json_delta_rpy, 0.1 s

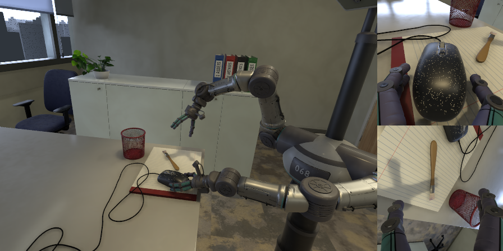R 294 -408 125, 54 -5 -84, 84 -3 54, 83, tips 0 -50 96, 8 50 97, -8 50 97. L 407 -265 27, 34 -87 -37, -93 -36 -2, 72, tips 0 42 96, 8 -41 97, -8 -42 97. Camera 776 201 469, -59 -71 -38, -78 62 6

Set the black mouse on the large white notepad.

{"left": {"position": {"x": -0.5, "y": 1.0, "z": 2.6}, "grip": 0.89, "thumb": {"thumb_x": 0.0, "thumb_y": 1.3, "thumb_z": 0.1}, "index": {"index_x": 0.0, "index_y": -1.5, "index_z": 0.1}, "middle": {"middle_x": 0.0, "middle_y": -3.4, "middle_z": 0.0}}}
